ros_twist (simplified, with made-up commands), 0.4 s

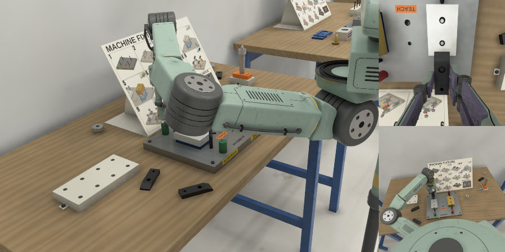R 681 -76 96, 0 0 -100, 28 96 0, 26. Base. Camera 241 872 581, 33 -83 -45, -94 -35 -6

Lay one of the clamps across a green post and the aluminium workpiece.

twist: {linear: {x: 0.000, y: 0.000, z: -0.022}, angular: {x: 0.00, y: 0.00, z: 0.00}}
gripper: {position: 0.019}
cmd_vel: {linear: {x: 0.000, y: 0.000}, angular: {z: 0.000}}
